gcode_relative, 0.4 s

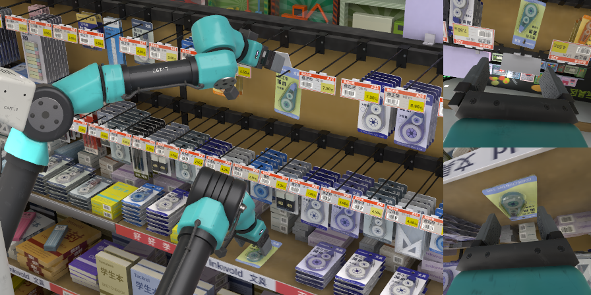R 800 35 43, 45 0 -89, 2 100 1, 68. L 754 -22 604, 86 -7 -50, 8 100 0, 94. Camera -614 -926 1187, 72 54 -44, 59 -81 -3

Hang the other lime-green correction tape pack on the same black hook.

T1 G91 G1 X1.0 Y-1.5 Z-7.3 A0.0 B0.0 C0.0 S65.1
T2 G91 G1 X0.0 Y-0.1 Z0.0
